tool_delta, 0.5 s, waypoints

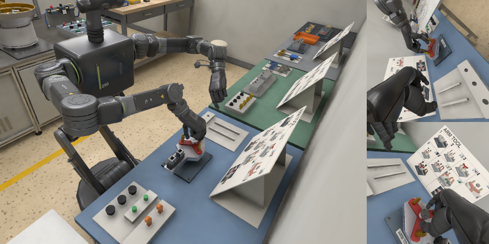R 90 647 702, -1 100 0, 98 1 -19, 19, tips 15 23 124, 15 71 126, 6 43 71, -10 41 62, -22 39 58. L 210 609 903, 39 91 -15, 36 0 93, 29, tips 15 -16 125, 15 -77 125, 7 -43 74, -10 -40 66, -22 -39 59. Base. Camera 1613, 5 63 78, 100 -7 0

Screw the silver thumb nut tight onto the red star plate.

R500501500499500405501t500500500i500500500m500501504r500500504l500500501 L500500500500500500501t500500500i500500499m500499500r500501500l500500500 B500500500
